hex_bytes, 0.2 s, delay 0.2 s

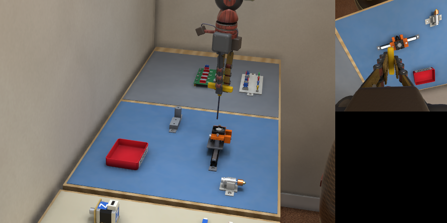R 192 639 1540, 0 100 -1, -42 -1 -91, 14. Camera 844, 2 43 90, 100 -4 0

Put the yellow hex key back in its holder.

61F7CF82F7F37F7CF1FF9
